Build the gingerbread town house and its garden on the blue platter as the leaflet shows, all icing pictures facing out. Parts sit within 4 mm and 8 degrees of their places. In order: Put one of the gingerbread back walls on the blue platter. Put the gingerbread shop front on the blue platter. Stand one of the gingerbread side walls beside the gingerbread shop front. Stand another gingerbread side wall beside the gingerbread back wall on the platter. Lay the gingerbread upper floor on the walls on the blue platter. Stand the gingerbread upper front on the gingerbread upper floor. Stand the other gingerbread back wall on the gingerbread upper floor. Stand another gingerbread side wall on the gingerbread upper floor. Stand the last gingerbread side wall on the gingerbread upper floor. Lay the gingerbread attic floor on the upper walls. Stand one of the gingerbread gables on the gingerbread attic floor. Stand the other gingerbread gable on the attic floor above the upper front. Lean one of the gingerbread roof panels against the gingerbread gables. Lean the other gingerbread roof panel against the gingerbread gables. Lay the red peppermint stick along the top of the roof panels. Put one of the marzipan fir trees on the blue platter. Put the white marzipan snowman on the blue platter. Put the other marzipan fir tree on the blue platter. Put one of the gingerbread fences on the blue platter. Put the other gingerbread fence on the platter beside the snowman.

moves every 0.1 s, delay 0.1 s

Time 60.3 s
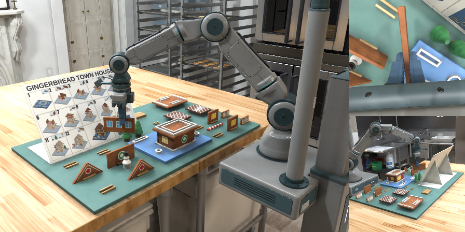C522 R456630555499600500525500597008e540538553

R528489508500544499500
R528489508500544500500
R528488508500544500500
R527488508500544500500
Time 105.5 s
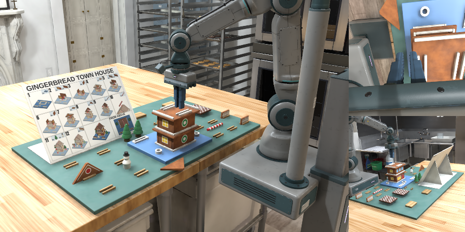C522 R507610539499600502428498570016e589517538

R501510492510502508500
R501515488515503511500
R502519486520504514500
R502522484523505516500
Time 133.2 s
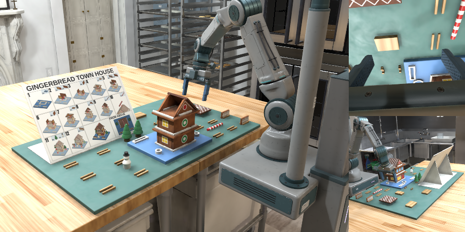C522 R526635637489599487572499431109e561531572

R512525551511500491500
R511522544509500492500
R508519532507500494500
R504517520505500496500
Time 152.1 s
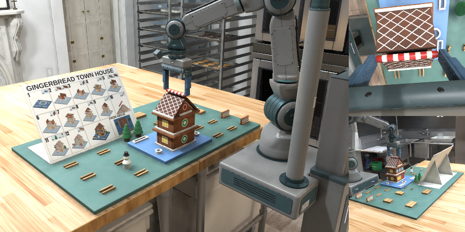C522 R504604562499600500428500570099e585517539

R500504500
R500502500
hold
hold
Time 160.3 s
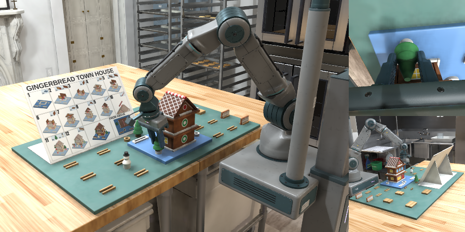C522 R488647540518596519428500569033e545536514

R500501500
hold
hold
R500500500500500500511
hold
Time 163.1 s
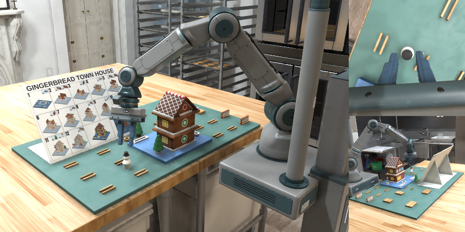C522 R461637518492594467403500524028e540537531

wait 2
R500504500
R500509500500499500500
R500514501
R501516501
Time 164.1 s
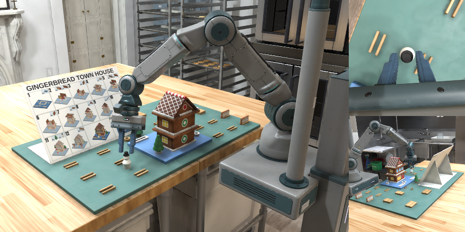C522 R461645519492594467403500523028e537539532

hold
R500500500500500500483
hold
hold
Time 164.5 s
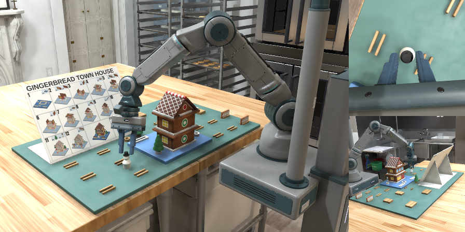C522 R461645519492594467403500523013e537539532

hold
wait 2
R500493501
R499486504
R496478516500497500500
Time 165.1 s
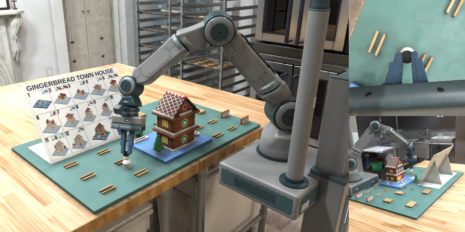C522 R460642519492594467403500523013e538538532

R493475529500495500500e501498509
R492481546500492500500e495503516
R494490555500490500500
R499497561500489500500
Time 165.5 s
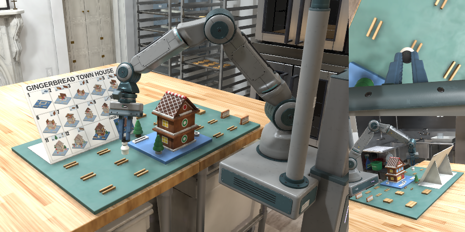C522 R458635533495594466401500514013e536540539

R507499559500488500500
R516499555500488500500
R524499552500488500500
R532499548500488500500e509496519
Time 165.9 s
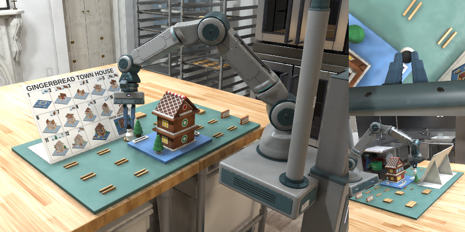C522 R462634558501594466400500497013e536541551

R540499544500488500500e514492515
R546499539500488500500e518488514
R548499534500489500500e521486512
R542501525500492500500e518489508
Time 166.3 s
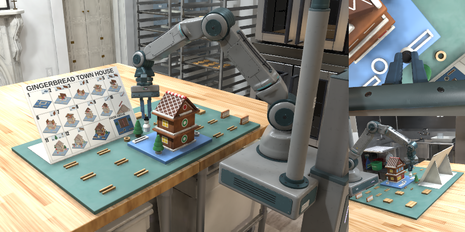C522 R479634577507594466402500479013e543537557

R531504515500495500500
R516506507501497499500
R506508503
R501506500
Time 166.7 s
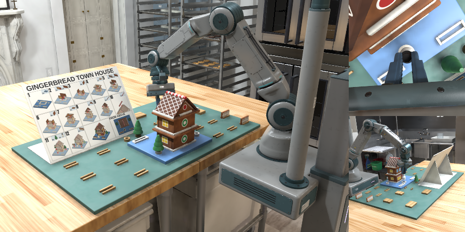C522 R491636583510594467404500472013e546535559

hold
R500500500
hold
hold
hold
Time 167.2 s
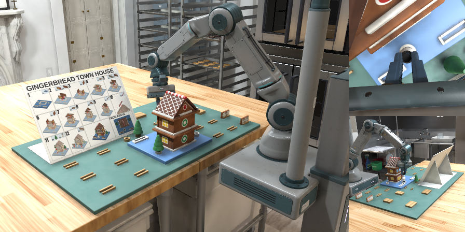C522 R491637583510594467404500472013e546535559

R500503500
R500506500499500501500
R500507500
R500506500500500500500
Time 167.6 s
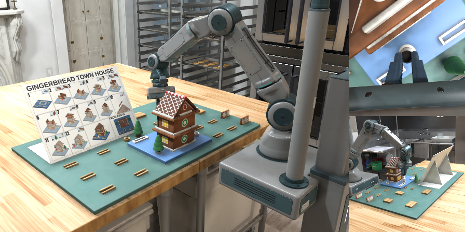C522 R491639583509594467404499472013e545536560

R500507500
R500507500
hold
R501501500
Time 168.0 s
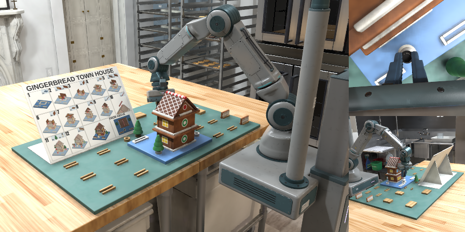C522 R491641583509594467404500472013e544537560

hold
hold
R500501500500500500511
hold
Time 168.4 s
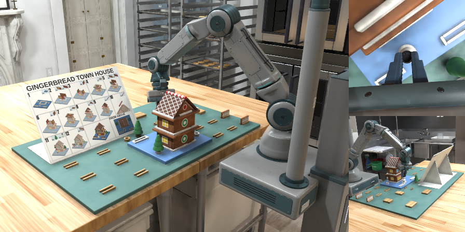C522 R491641583509594467404500472024e544537560

hold
hold
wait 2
R500494500
R499488500
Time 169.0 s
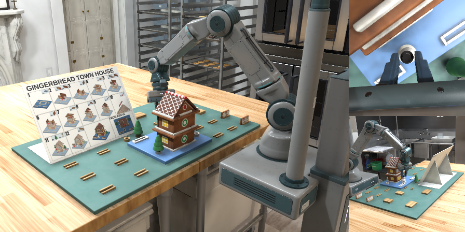C522 R491641583509594467404500472024e545537560

R494485500500503500500
R487485501500508500500
R473489501500515500500
R460494501500522500524
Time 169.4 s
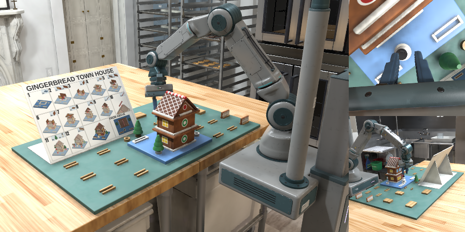C522 R482634583504594466401500488024e544537559

R453498501499526500500e479516498
R454499502499526500500
R465502501500520500500
R479506501500512500500
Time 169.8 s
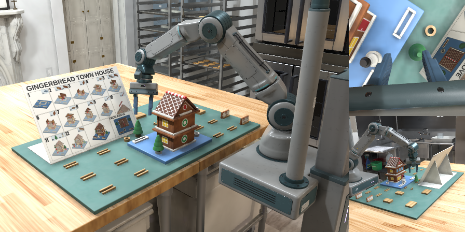C522 R466635583494594466402500519048e536543559

R490508501500506501500
R497507500
R500505500
hold
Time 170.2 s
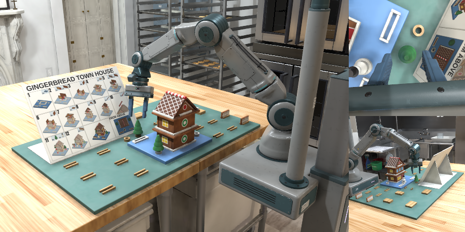C522 R464638583491594466403500524048e535545559

hold
hold
hold
R501502500
R501505500501500499500
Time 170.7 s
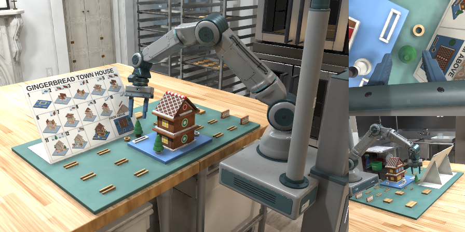C522 R464638584491594466403500524048e535545559

R501509500
R500514500
R500521500
R500526500
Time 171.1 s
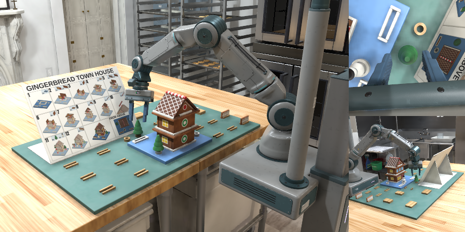C522 R464644583492594467403500524048e533547560

R500523500
R500516500
R501507500
hold
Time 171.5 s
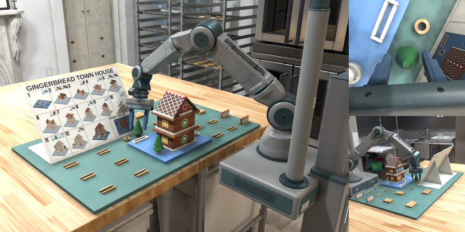C522 R464651583492594467403500524048e530550561

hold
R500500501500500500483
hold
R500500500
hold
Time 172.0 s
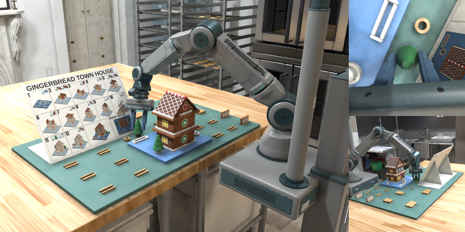C522 R464651584492594467403500524033e530550561

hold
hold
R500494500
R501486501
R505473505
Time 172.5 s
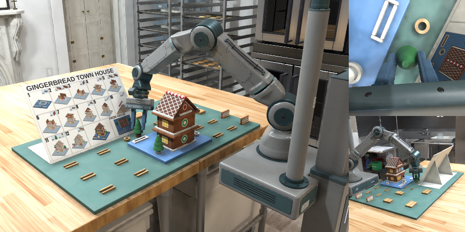C522 R464649584492594467403500524033e531549561

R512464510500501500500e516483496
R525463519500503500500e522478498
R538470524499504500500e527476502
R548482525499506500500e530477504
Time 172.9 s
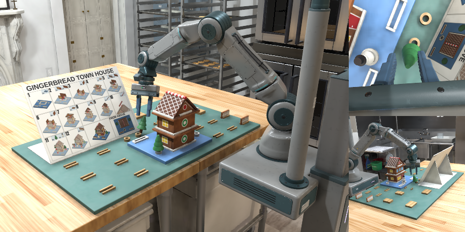C522 R474634591491594467404500528031e541540561

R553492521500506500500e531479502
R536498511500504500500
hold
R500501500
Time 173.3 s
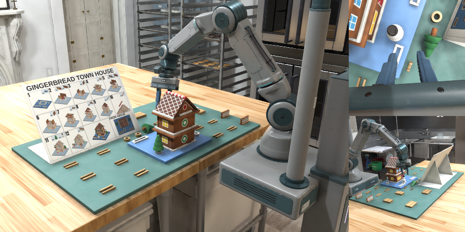C522 R489632597488594468406500534031e549534561

hold
hold
R494502500495503502520
R485506499490507504500
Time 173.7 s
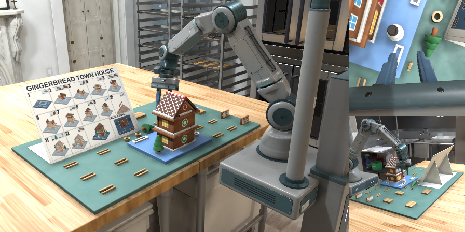C522 R488633596487593465406500535046e549534562

R475510500483512508500
R467512499477516511500
R469514501479514511500
R477513501485511509500
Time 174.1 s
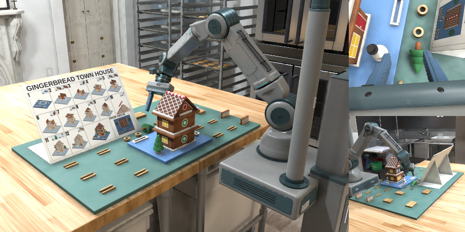C522 R476638596467577446415501552051e544543574

R488511500492506506500
R496509500
R499507500
hold
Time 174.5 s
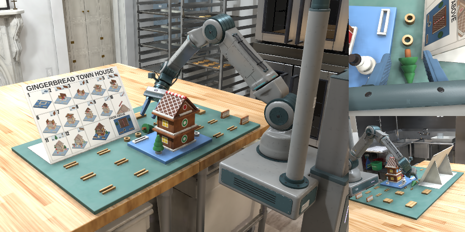C522 R472642596461571442418500557051e543547579

hold
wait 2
R501504500
R501508501
R500513501
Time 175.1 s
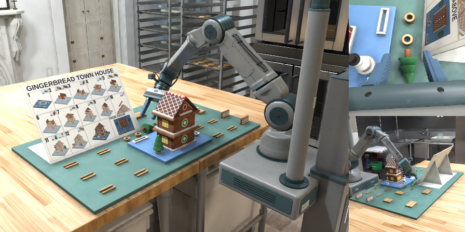C522 R473643596461572442418500557051e542547579

R500517500e492508501
R500521500e491510502
R500522500501500500500
R501519500
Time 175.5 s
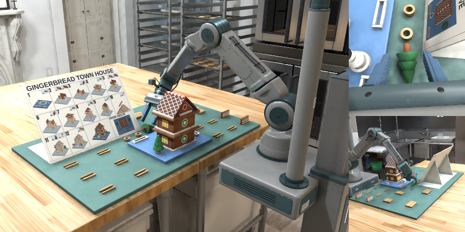C522 R473651596461572442418500557051e539552581

R501513500
R500507500
hold
hold
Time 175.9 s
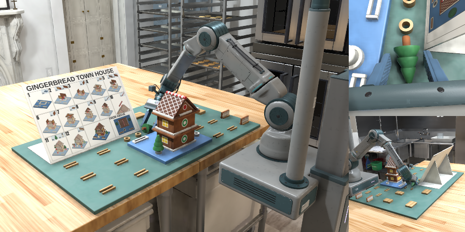C522 R473656596461572443418500557051e538553582

R500499500500500500480
hold
hold
hold
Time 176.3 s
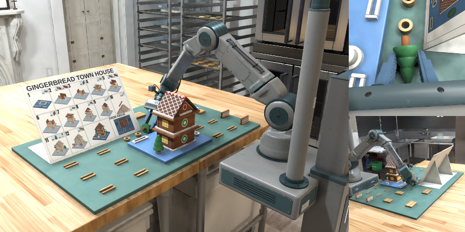C522 R473656596461572443418500557033e538553582

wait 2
R500494500
R501487500500501500500
R503477502502503499500
R507472505504507496500
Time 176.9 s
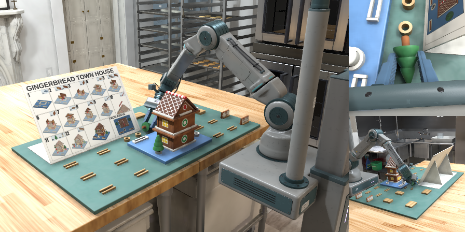C522 R473652597460572444418500558033e540550580

R513476511507516493500
R520486515510524489500
R526494518513530485500
R530499518513533481500e508478459
